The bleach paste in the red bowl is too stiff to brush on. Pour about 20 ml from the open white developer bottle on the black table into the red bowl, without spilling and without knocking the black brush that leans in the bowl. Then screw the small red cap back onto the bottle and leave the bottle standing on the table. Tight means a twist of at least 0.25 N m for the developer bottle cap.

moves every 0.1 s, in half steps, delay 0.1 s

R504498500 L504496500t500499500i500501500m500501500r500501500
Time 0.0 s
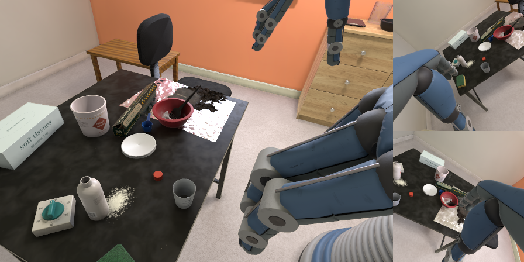C540 R564546391500600500411500546154t526483696i537667699m507668700r478668694e672407412 L541549273500600500589500454154t526517696i537333698m507332700r478331694e622397288

L498500502504496502500t500491502i500509501m500509500r500509500
L490506506508492502500t500489501i500513501m500512500r500512500
L471518513516484505500t500484501i500514501m500512500r500512500
L453530522524476507500t500488500i500512500m500512500r500512500
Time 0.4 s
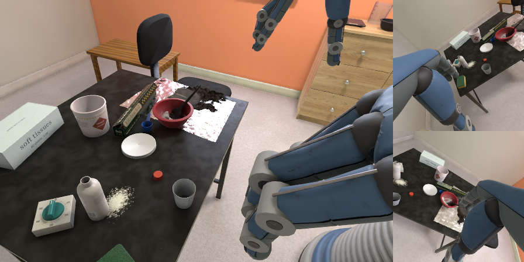C540 R564546391500600500411500546154t526483696i537667699m507668700r478668694e672407412 L539550274499600503590502456138t527508698i537345700m507342700r478341694e621397287

L437538529530470509500t500488500i500511500m500512500r500512500
L430546533532468510500t500487500i500511500m500512500r500512500
L426546535532468510500t500487500i500512500m500512500r500512500e410568500
R504496502 L426546537532468510500t500488500i500511500m500512500r500512500
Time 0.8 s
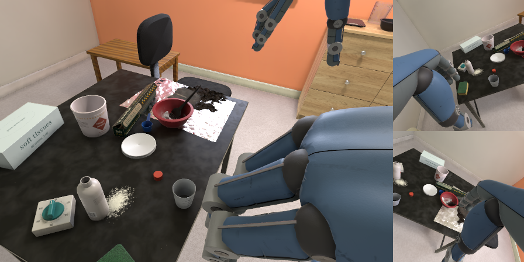C540 R564546391500600500411500546154t526483696i537667699m507668700r478668694e672407411 L527557280493598520596512474108t527491698i537359700m507357699r478356694e610403284

L428546537531468512500t500490500i500511500m500512500r500512500
L428546537533466514500t500491500i500511500m500512500r500512500
L428548537533466512500t500492500i500505500m500505500r500505500
L428548537531466512500t500498500i500505500m500505500r500505500e425590510
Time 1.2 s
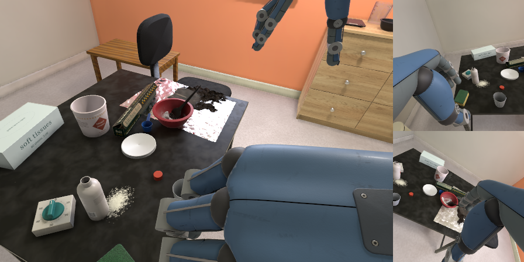C540 R564546391500600500411500546154t526483696i537667699m507668700r478668694e672407412 L513566287483592536598520497080t527479698i537373700m507372700r478371694e596415284

L428550539531468512500t500498500m500504500r500503500e429592513
L430550539531468512500t500501500i500501500m500501500e435596517
L428550539531468512500t500493499i500504499m500502499
L428550539531468512500t500498500i500501500m500501500
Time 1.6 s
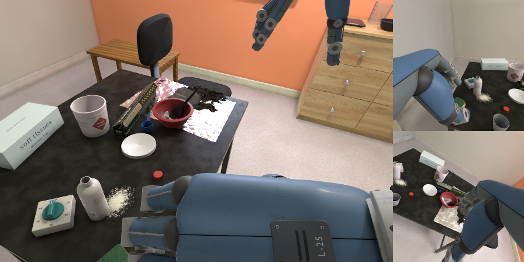C540 R564546391500600500411500546154t526483696i537667699m507668700r478668694e672407411 L499575295470582549595523520075t527476698i537376700m507375700r478375694e584429285

L428548541531466512500t500495500i500503500m500503500
L430550541532466510500t499501500i500498500m500500501
L430550541532466510500
L430552543532468510500m500499500e461606520
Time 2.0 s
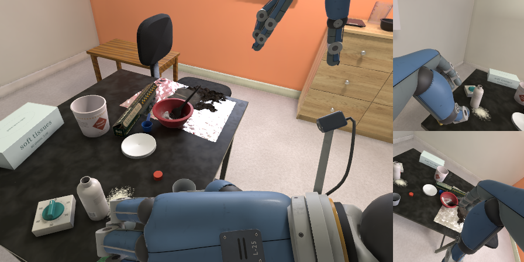C540 R564546391500600500411500546154t526483696i537667699m507668700r478668694e672407412 L485584302455570556588522543070t527472698i537377700m507377700r478375694e576444286

L430552543531468512500t500501500
L430552545531468512500
L432556543532466510500
L434558543532466510500
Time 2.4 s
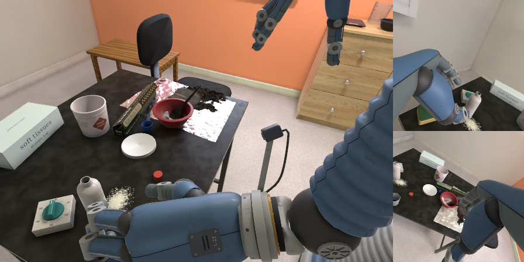C540 R564546391500600500411500546154t526483696i537667699m507668700r478668694e672407411 L471593310441555558576516562072t526474698i537376699m507376700r478375694e569462288

L440560541532466510500
L448560538532468510500
L460556532528472507500
L473550525522476507500
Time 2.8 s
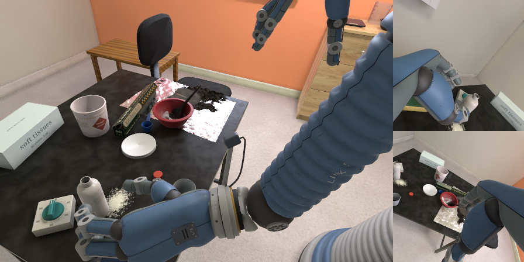C540 R564546391500600500411500546154t526483696i537667699m507668700r478668694e672407411 L459604316426540554561506579072t526474698i537376699m507376700r478375694e567481291

L483536517514484505500
L489522512
L496508508
L500500506
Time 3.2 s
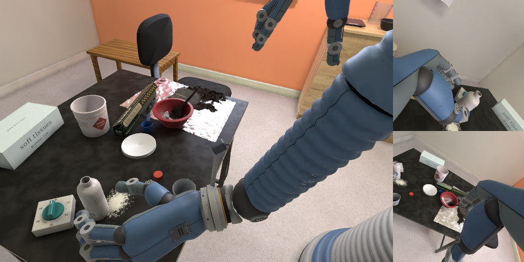C540 R564546391500600500411500546154t526483696i537667699m507668700r478668694e672407411 L455610319420534550554500584072t526474698i537376699m507376700r478375694e567495293

hold
hold
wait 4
L504492500
L504490500
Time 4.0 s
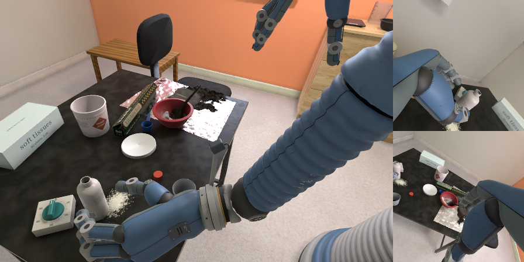C540 R564546391500600500411500546154t526483696i537667699m507668700r478668694e672407411 L455611319421534551554500584072t526474698i537376699m507376700r478375694e567496294

hold
hold
hold
L487504511r500502500
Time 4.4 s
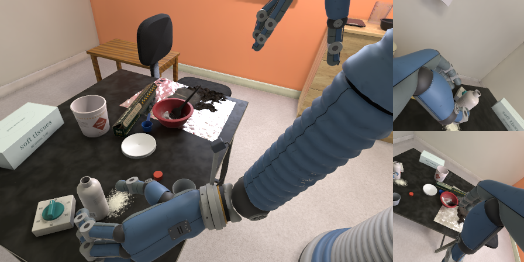C540 R564546391500600500411500546154t526483696i537667699m507668700r478668694e672407411 L455610319421534551554500584072t526474698i537376699m507376700r478375694e567495294

L469514523t500495500i500502500m500501500
L452522534t500498500m500502500
L448526536t500495500i500502500r500505500
L459518530t500498500i500502500m500503500r500503500
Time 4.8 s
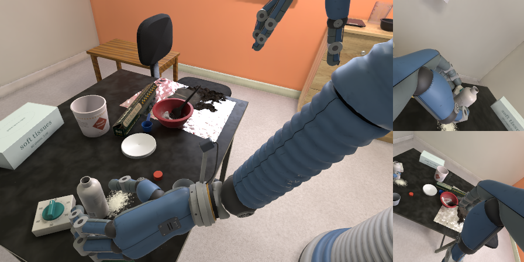C540 R564546391500600500411500546154t526483696i537667699m507668700r478668694e672407411 L449613323421534551554500584068t526471698i537377699m507377700r478377694e567500294

L473510519t500496500i500504500m500505500r500505500
L490500508t500497500i500504500m500505500r500505500
L498498502t500497500i500504500m500505500r500505500
Lt500497500i500504500m500505500r500505500
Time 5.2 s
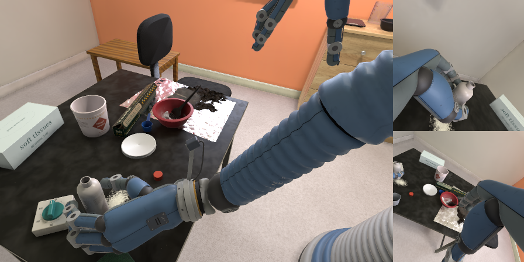C540 R564546391500600500411500546154t526483696i537667699m507668700r478668694e672407411 L444616327421534551554500584060t527467698i537381699m507382700r478383694e569508295

Lt500497500i500504500m500505500r500505500
Lt500497500i500504500m500505500r500505500
Lt500497500i500504500m500505500r500505500
L504494500t500497500i500504500m500505500r500505500
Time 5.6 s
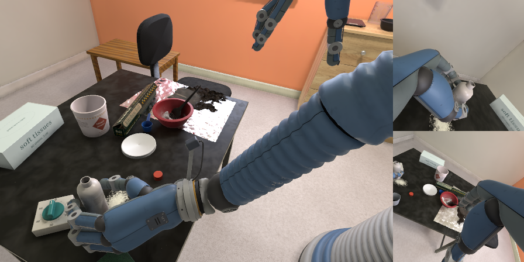C540 R564546391500600500411500546154t526483696i537667699m507668700r478668694e672407411 L444616327421534551554500584051t527464698i537386699m507388699r478389694e569508295

Lt500496500i500504500m500505500r500505500
Lt500501500i500504500m499500500r500505500
Li500504500m500499500r500505500
Li500504500r500505500
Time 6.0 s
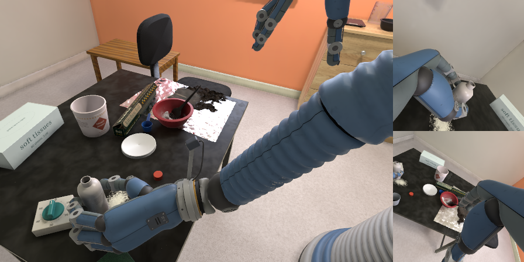C540 R564546391500600500411500546154t526483696i537667699m507668700r478668694e672407411 L444616327421534551554500584047t527464698i537391699m507391700r478396694e569508295

Lt500496499i501500500m500502499r499500500
Lt501484498i500505499m500505499r500498500
Lt502474494i500510497m500508497
Lt502471493i499515496m500508497
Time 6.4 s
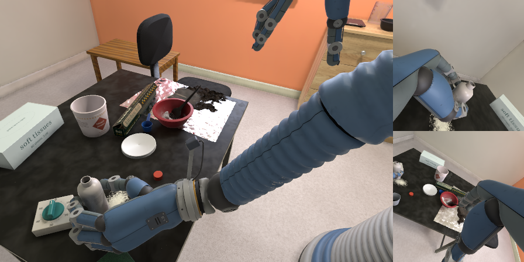C540 R564546391500600500411500546154t526483696i537667699m507668700r478668694e672407411 L444616327421534551554500584044t527461698i537392700m507392700r478396694e569508296

Lm500509497
Lt502473493i500517496m500511497r500502500
hold
hold
L502482500m501510497r500504499e502506504
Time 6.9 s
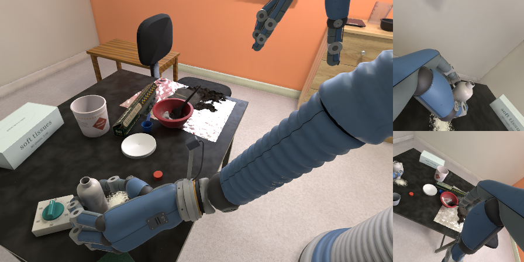C540 R564546391500600500411500546154t526483696i537667699m507668700r478668694e672407411 L444616327421534551554500584042t527460697i537392699m507392699r478396694e569508296

L504466504e502486508
L509442522498502502500e503464518
L518430549492506502500
L528438581482512505500
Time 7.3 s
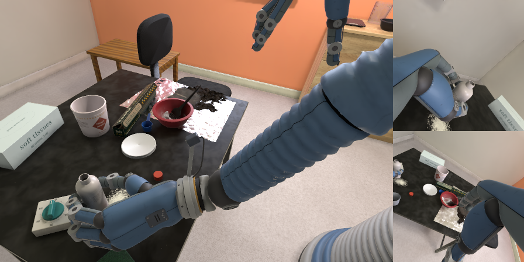C540 R564546391500600500411500546154t526483696i537667699m507668700r478668694e672407412 L444612327421534551554501584042t527460697i537393699m507392699r478398694e568504297

L535458602472518507500
L539480614466522508500
L538488616465524510500
L538492618465526510500
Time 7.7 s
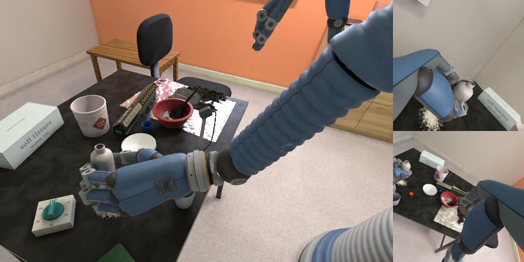C540 R564546391500600500411500547154t526483696i537667699m507668700r478668694e672407412 L449605343425540553562514577042t528460698i537393699m507393699r478398694e572497306

L540490616465526512500
L540488616465526512500
L540488618465526510500
L538490616465524510500
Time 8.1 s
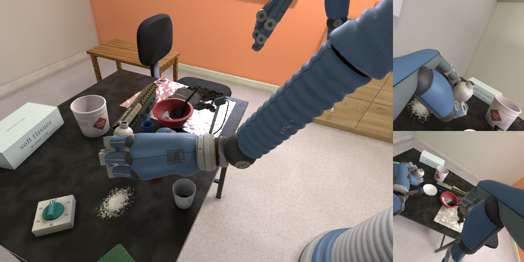C540 R564546391500600500411500546154t526483696i537667699m507668700r478668694e672407411 L456604364430547554571534561042t528460698i537393699m507393699r478398694e578499316

L538490616465524510500e540528552
L540490616465524510500t500472493r500501499e541530554
L541490614464526508500e536526548
L539490610464526508500e521524527
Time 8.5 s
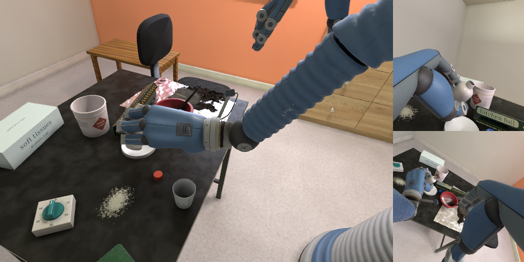C540 R564546391500600500411500546154t526483696i537667699m507668700r478668694e672407411 L463604384436555553576550541042t528460698i537393699m507393699r478398694e585500326

L535490600463526510500r500503499e513522515
L530490586465524510500e504520502
L525492567465526510500e498516496
L518492547466526508500e492508492
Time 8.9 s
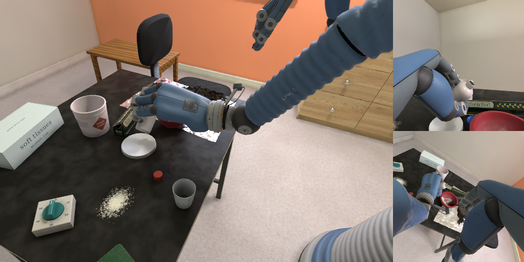C540 R564546391500600500411500546154t526483696i537667699m507668700r478668694e672407411 L469604403440563549577561516042t527460698i537393699m507393699r478398693e589500331

L511490529465526510500e489506487
L507490512465518514500e490512492
L504490504467510520500e492522490
L504490500469502523500e494530492
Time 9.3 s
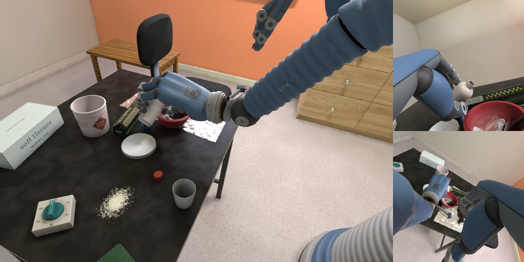C540 R564546391500600500411500546154t526483696i537667699m507668700r478668694e672407411 L472604410442569543573567491042t527460698i537393699m507393699r478398693e588498331

L504492500473500521500
L504492500479500517500
L504494500485502513500e502532498
hold
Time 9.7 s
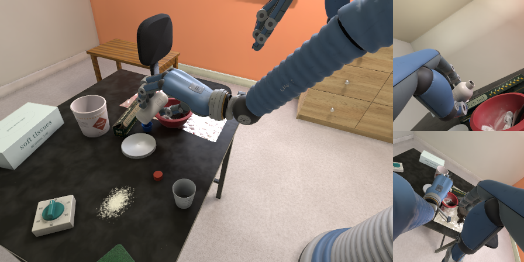C540 R564546391500600500411500546154t526483696i537667699m507668700r478668694e672407411 L472602409433568531564573477042t527460698i537393699m507393699r478398693e589499331

hold
L502494498500500500500
hold
hold
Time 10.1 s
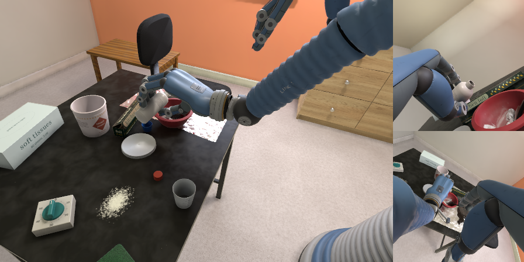C540 R564546391500600500411500546154t526483696i537667699m507668700r478668694e672407411 L472603409431567529561575475042t527460698i537393699m507393699r478398693e589500331

L504494500496500504500
L504494500494500506500
L504496500490500510500e502530496
L504496500488500509500
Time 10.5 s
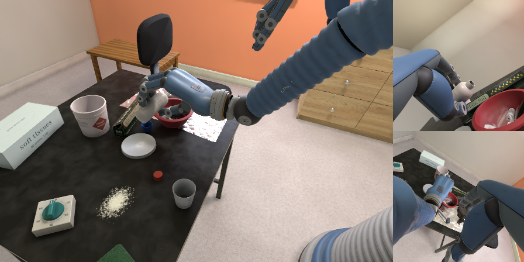C540 R564546391500600500411500546154t526483696i537667699m507668700r478668694e672407411 L472602409430566528560575473042t527460698i537393699m507393699r478398693e589500331

L504498500485500511500e498534492
L504496502487500511500t502471492
L506496502488500509500
L504496502490500508500
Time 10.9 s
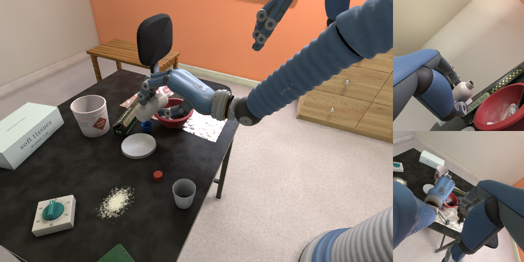C540 R564546391500600500411500546154t526483696i537667699m507668700r478668694e672407411 L472603409426564522556576467042t527460698i537393699m507393699r478398693e589502331

L504496502492500508500
L506498500492500506500
L506498500492500506500
L506496500492500506500
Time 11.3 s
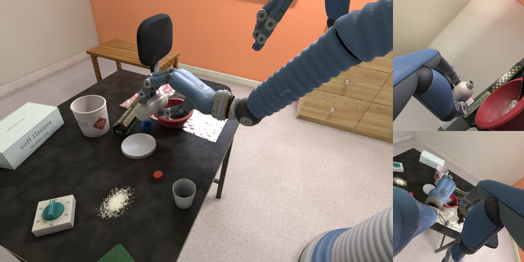C540 R564546391500600500411500546154t526483696i537667699m507668700r478668694e672407411 L472603410423561518552577463042t528460698i537393700m507393699r478398693e590504332

L504496502494500506500e496532490
L504496500494500506500
L502496498494500506500e491532484
L504494500494502506500
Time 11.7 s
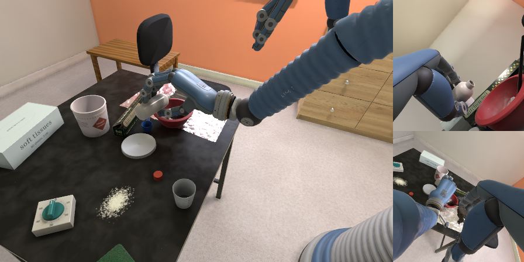C540 R564546391500600500411500546154t526483696i537667699m507668700r478668694e672407411 L472603410421560515550576459042t528460698i537393700m507393699r478398693e590505332

hold
hold
L502496498
hold
